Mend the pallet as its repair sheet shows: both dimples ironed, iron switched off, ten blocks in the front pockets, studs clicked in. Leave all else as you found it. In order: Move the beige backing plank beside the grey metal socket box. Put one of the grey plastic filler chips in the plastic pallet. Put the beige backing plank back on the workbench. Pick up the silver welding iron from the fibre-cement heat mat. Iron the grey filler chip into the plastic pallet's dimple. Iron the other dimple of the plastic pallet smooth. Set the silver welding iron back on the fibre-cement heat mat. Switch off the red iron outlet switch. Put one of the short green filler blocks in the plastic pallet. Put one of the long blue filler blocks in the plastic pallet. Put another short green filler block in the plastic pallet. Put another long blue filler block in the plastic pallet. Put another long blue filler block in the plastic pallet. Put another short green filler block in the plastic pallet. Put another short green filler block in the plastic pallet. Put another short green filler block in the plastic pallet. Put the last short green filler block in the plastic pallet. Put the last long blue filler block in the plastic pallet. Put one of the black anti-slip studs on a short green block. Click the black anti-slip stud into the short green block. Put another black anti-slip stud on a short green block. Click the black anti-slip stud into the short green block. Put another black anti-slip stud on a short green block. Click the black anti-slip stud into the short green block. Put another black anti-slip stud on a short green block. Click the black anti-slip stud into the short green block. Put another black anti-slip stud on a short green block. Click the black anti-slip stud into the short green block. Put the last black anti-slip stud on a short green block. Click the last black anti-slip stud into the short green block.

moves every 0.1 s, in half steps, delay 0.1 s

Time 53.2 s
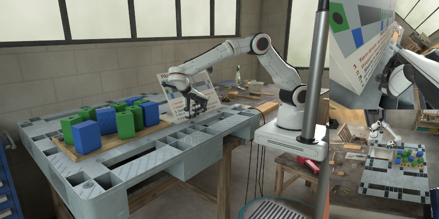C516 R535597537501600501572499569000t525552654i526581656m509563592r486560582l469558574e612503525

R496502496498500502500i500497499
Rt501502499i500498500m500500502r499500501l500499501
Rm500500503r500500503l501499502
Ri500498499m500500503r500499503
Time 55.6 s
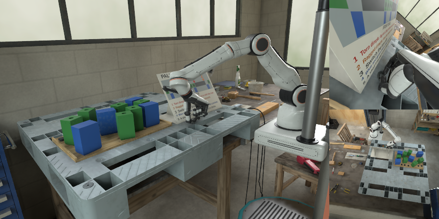C516 R536603536500600500572500569000t525551655i526581656m509563593r486560583l468559575e611503525

R502500500t500495500i499507501m500500502r500499502l501499501
Rt500497500i499507501m500499506r500499503l500499502
Rt499498500i498506501m500500508l501497505
Rm499500508r500500503l501498505
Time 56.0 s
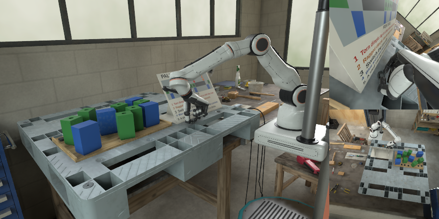C516 R535603536500600500572500569006t525547655i526586656m509562598r486559585l469558577e611503525

Ri499503501m499499505r500500503l501500502
Rm500500503r500500503l501500502
R502498500m500500502r500500503l501500502
R502494500r500500503l501499504
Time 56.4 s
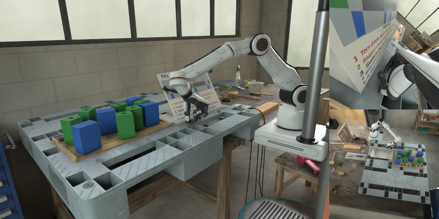C516 R535603536500600500572500569007t524546655i525588656m509561604r486558589l469556581e611503525

R504490502r500500503
R504476502i500499501r500500503
R502462500i500497500r500499502
R502452500
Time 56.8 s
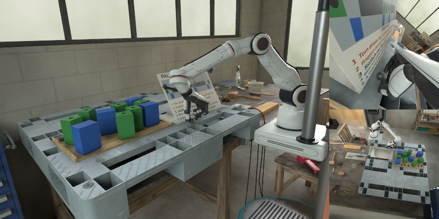C516 R536599536500600500572500569008t524546655i525589658m509561605r486558593l470555584e612502525

R502452500r500499501
R502462500i500499499
R502480500
hold
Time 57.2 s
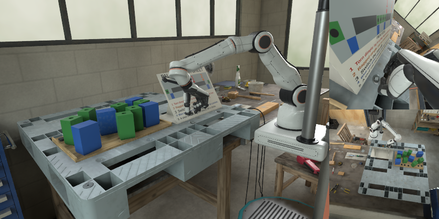C516 R536591536500600500572500569007t524546655i525587657m509561605r486557594l470555584e614501526

hold
hold
hold
Rt505503501i500504502m500500502
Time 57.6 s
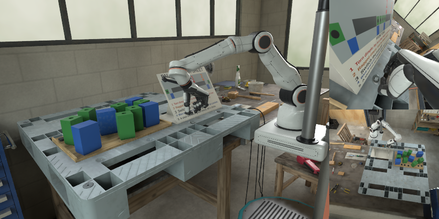C516 R535590536500600500572500569007t524546655i525587657m509561605r486557594l470555584e614501526

Rt534519502i497528511m499500520r500499507l500500502
Rt559542491i502576507m497541565r498513549l499500520
Rt559563472i508593489m495616562r491573576l489531557
Rt529571456i510573475m499643518r490634543l474591551
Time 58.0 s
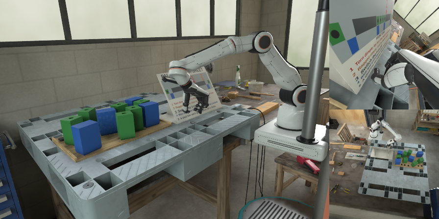C516 R535591536500600500572500569027t585587648i526662665m505607675r483574650l470558613e614501526

Rt493562456i511534480m501603478r492623498l475610515
Rt486535474i507513489m502540476r498565474l483577483
R502498500t494512490i505503497m500507494l497526484
Rt497496507i503491508m500472516r501489507l499502497
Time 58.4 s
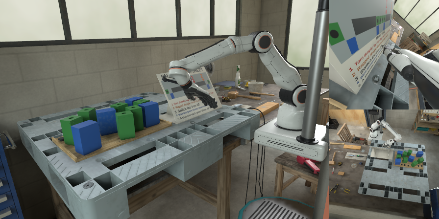C516 R536590536500600500572500569037t583646606i537697644m506710653r476695648l443666630e614501526

Rt491482520i503481517m500393520r504424524l503474515
Rt477474525i503466524m501355466r508367486l516413510
Rt470474518i502474517m502392418r509381428l525392464
Rt476484508i501485508m501459425r504443415l518425434
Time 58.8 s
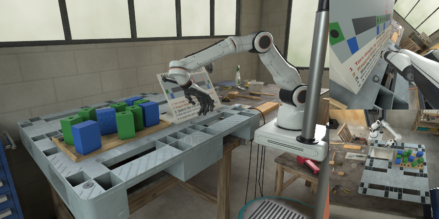C516 R535590536500600500572500569000t566624630i541670665m507572647r484580655l454601646e614501526

Rt488495500i500491504l511478444
Rt496496501m500501491l504499482
Rl502501493
R514498510r500500499l501501497
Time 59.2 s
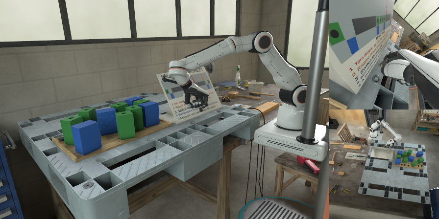C516 R535590536500600500572500569000t548613633i541657672m508557591r486554584l469552581e614501526

R533496525498496500500t500498500l500501497
R555494542498492500500t499499500l500500499
R576492560498492500500
R586492565498490500500
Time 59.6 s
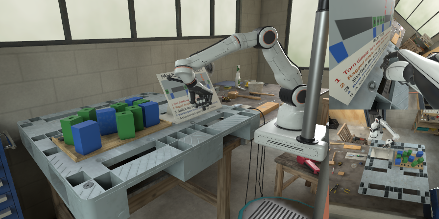C516 R544590542500600499569501572000t547611634i541656672m508557590r486554583l469553578e620496528

R590492569498490500500
R590492569498490500500
R590492569498490500500
R588492569500490498500
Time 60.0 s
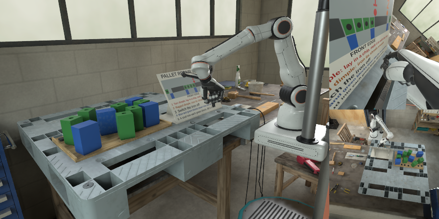C516 R563589557498600496563504577000t546611634i541657672m508557590r486553583l469553577e640486534

R588492569500490498500
R588494571500490498500
R586494575500490498500
R581494582500488498500
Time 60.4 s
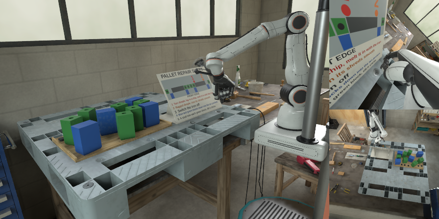C516 R583588574498600493556507583000t546611634i541657672m508557590r486554583l469553577e664481536

R575496586500488498500
R569498592500488498500
R563498598500486500500
R553500600500486500500
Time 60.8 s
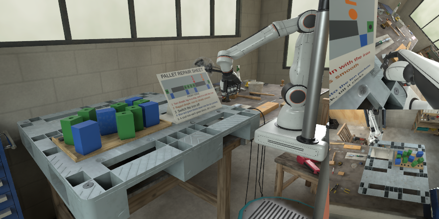C516 R596588590499599490548510587000t546611634i541656672m508557590r486553583l469553577e674481533

R547502605500486498500
R539502607500484498500
R533502609500484500500
R529504611502484500500
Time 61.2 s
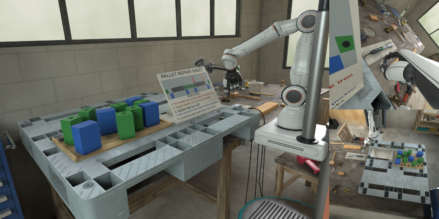C516 R607589615500599485536514592000t546611634i541656672m508557590r486553583l469553577e673481532

R527506611502484500500
R527504609500484500500
R525504611500484502500
R519506611500484502500
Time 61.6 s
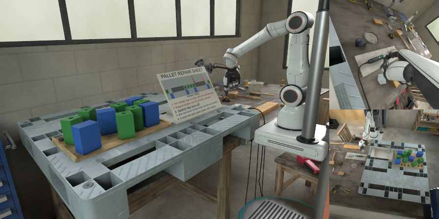C516 R612590638501598482524518595000t546611634i541656672m508557590r486553583l469553577e665481541

R513510614500482500500
R503512614500480500500
R493516614498476502500
R481518611498474502500
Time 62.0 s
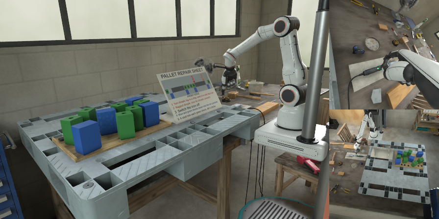C516 R613593662503597478509522597000t546611634i541656672m508557590r486553583l469553577e657485559

R469522607498474502500
R459524601498474504500
R451526598496472504500
R447526592496470504500
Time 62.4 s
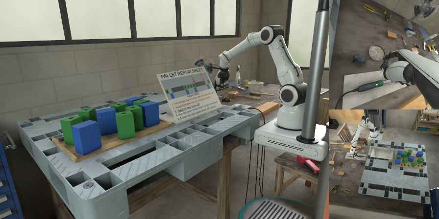C516 R606598681506596475491526596000t546611634i541656672m508557590r486553583l469553577e651492575

R443528590496470504500
R447534584496474504500
R452550575496476504500
R464560555498482504500
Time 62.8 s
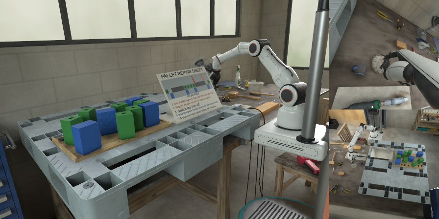C516 R594605700511595471471531591000t546611634i541657672m508557590r486553583l469553577e643509595

R483556527
R496540506
R500524500504500502500
R500512498
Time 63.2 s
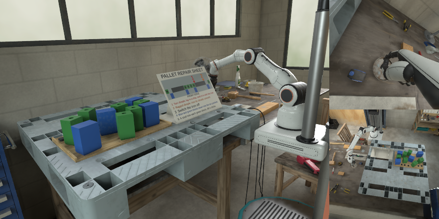C516 R591615705512595470466532588000t546611634i541656672m508557590r486553583l469553577e640522604

R500504498
hold
hold
hold
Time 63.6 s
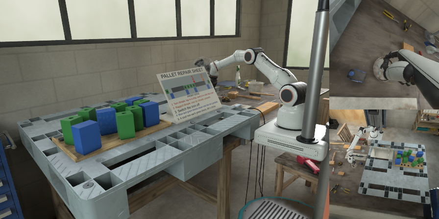C516 R591617705512595471465531589000t546611634i541656672m508557590r486554583l469553577e640522604

hold
hold
hold
R500498496
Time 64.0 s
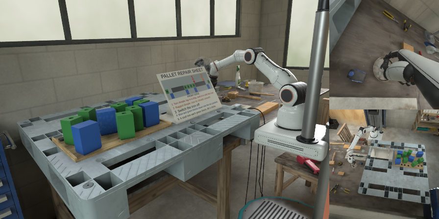C516 R591617706512595471465531589000t546611634i541656672m508557590r486553583l469553577e640522604

hold
hold
hold
R500510498
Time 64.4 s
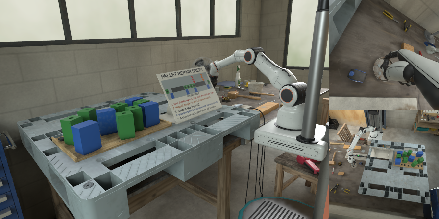C516 R591617705512595471465531589000t546611634i541656672m508557590r486553583l469553577e640521604

R500522498
R500532496
R500530496
R502524498
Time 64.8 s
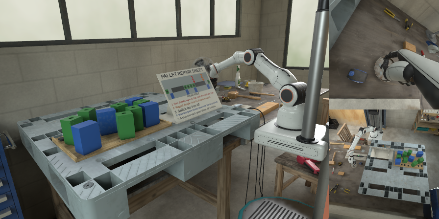C516 R591622705512595471465531588000t546611634i541656672m508557590r486554583l469553577e639523604

R502518500
R502512500
R500508498
R494502500
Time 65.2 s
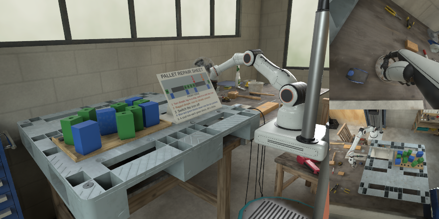C516 R591626705512595471465531589000t546611634i541656672m508557590r486554583l469553577e639524605

R486500504500498500500
R480498509
R474498511500496500500
R466498515
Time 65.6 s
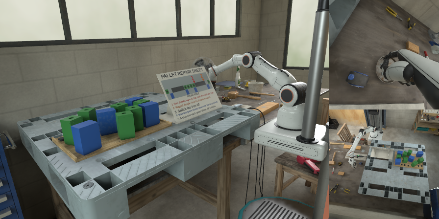C516 R587626707512595471465531588000t546611634i541656672m508557590r486554583l469553577e638527606

R463498517502496502500
R461498519502496502500
R461498519
R461502517504496502500
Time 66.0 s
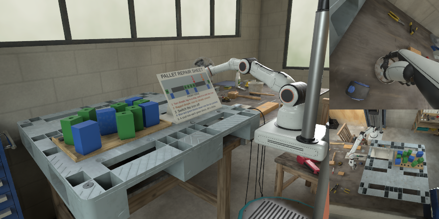C516 R578626712513595472462531587000t546611634i541656672m508557590r486553583l469553577e632541611

R460504515508494504500
R460506515512496506500
R460508515514498508500
R460510515516498510500
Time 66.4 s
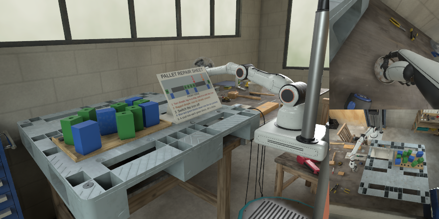C516 R570628715511597478458525588000t546611634i541656672m508557590r486553583l469553577e630547611

R462510515516496510500
R462510515518496509500
R462510515518498509500
R462512515518498509500
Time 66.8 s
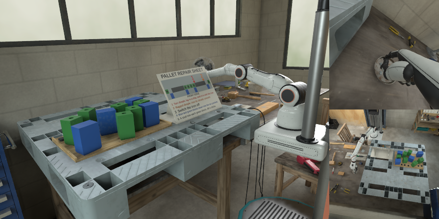C516 R561631720506599490455512588000t546611634i541656672m508557590r486554583l469553577e628547610

R462512515518498509500
R464512515516498510500
R466510515516498510500
R470510515514496510500
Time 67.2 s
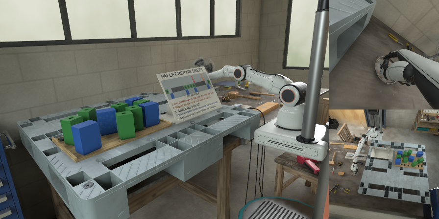C516 R552634724499600502453497588000t546611634i541656672m508557590r486553583l469553577e625548609

R472508513512498508500
R480506509510498506500
R486502504508500504500
R496490500
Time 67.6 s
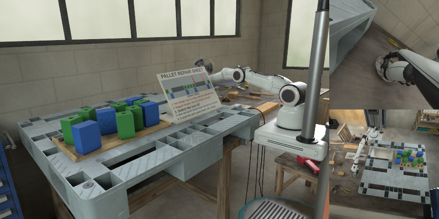C516 R547636727496600509452490587000t546611634i541656672m508557590r486554583l469553577e624551609

R504478498500500500500
R516466494494500498500
R530462487490502496500
R543466481486504492500
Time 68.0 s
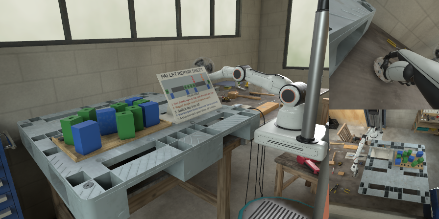C516 R550630726497600506452493588000t546611634i541656672m508557590r486553583l469553577e625546608

R555476476480504489500
R561482476476504489500
R563480476476506489500
R563480474476506487500
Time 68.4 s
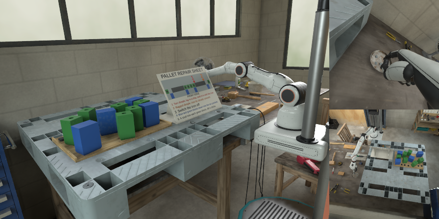C516 R562625720504600491456510589000t546611634i541656672m508557590r486554583l469553577e629542609

R561482474476504487500
R561488474476504487500
R553494476478504489500
R533508483486502492500
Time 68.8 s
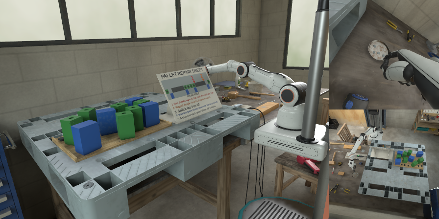C516 R573623715510597477460525588000t546611634i541656672m508557590r486553583l469553577e631543611

R516520490
R504522492
R502512498
R496504500
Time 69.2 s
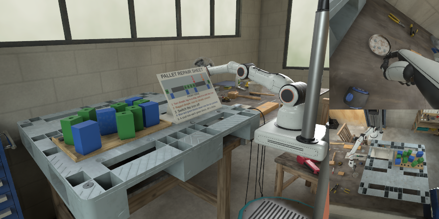C516 R576626714512595472461530587000t546611634i541656672m508557590r486553583l469553577e632546612

R488502502504500502500
R480504505506498504500
R474504507508496504500
R472508509510498504500
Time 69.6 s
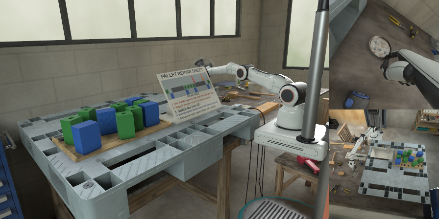C516 R573627715511596475460527587000t546611634i541656672m508557590r486554583l469553577e631548612

R470506509512498506500
R472506509514498508500
R472506509514498508500
R470508511514498508500
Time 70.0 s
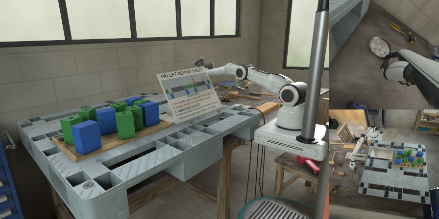C516 R566630718508599485457517589000t546611634i541656672m508557590r486553583l469553577e629546611

R470506511514496508500
R470506511512498508500
R472506511512498506500
R480506509510498506500
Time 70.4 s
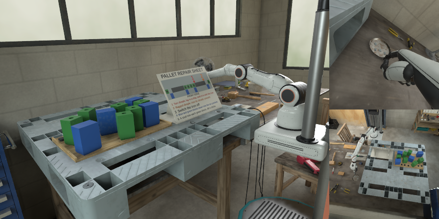C516 R560632721504600492455508589000t546611634i541656672m508557590r486554583l469553577e627546610

R488502504508498504500
R496492500504500502500
R500480498
R508464496
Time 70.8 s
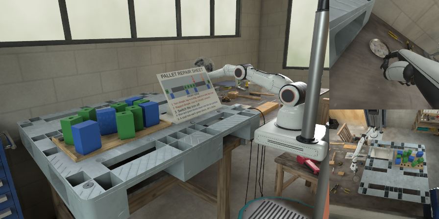C516 R557631722502600497454504589000t546611634i541656672m508557590r486554583l469553577e627546609

R514452494498500500500
R524436489
R538428487
R554428490500492500500
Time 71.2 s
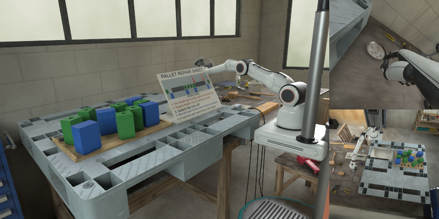C516 R562619721502600496454504589000t546611634i541656672m508557590r486553583l469553577e630534606

R566438498502486500500
R578448508502480502500
R578458510502478504500
R564470508502482502500
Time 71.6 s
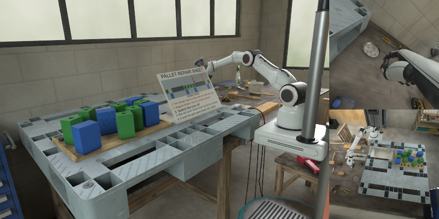C516 R577607722501600499442501582000t546611634i541656672m508557590r486553583l469553577e640523605

R544478505502488502500
R524488501
R516492502500496500500
hold
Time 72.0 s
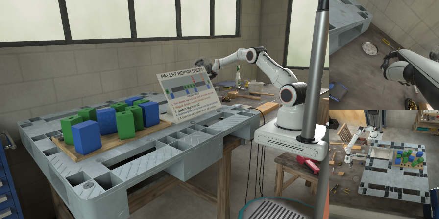C516 R583604723500600501437499578000t546611634i541656672m508557590r486553583l469553577e644521604

hold
R502498498
hold
hold
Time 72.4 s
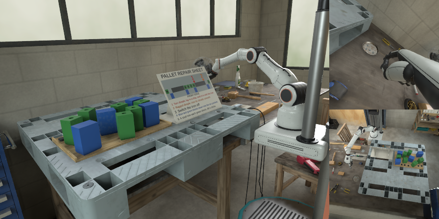C516 R584604723500600500437500578000t546611634i541656672m508557590r486554583l469553577e644521605

hold
Rt500498503i499499501m500499501
Rt499479522i496498502m500498518r500499504l500499501
Rt491438542i492494504m499514557r499498538l503492516
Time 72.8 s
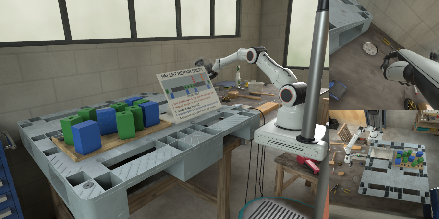C516 R584604723500600500437500578000t546606641i540656673m508555595r486553584l469553578e644521605

Rt484402539i491490505m498560580r497528578l500508557
Rt482409520i493493504m498589563r495586580l494557574
Rt483436500i497498501m499573527r497588547l491594548
Rt490467494i499501500m500535503l494574512
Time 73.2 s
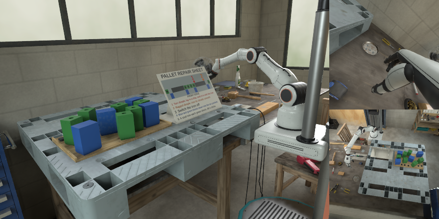C516 R584604723500600500437500578110t529506680i531648677m506627679r482608673l468584651e644521605

Rt495485496m500512499r501522497l496535494
Rr500513498l499514494
R512498492t499505501i500495501m500494499r500500498l499501500
R533500481t500511501i500492501m500489499r500496500
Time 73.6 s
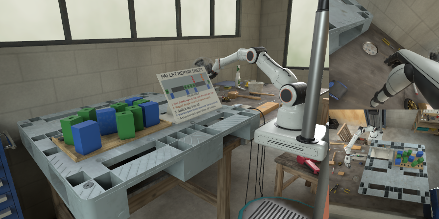C516 R584604723500600500437500578136t522485675i530648677m506649678r482648673l461642649e644521605

R561502468t500508501i500492501m500495500r500496500l500497502
R583504457498498500500t500505500i500495500m500496500r500495500
R595506451i500499500
R594506449498498500500t500507501i500497500m500495500
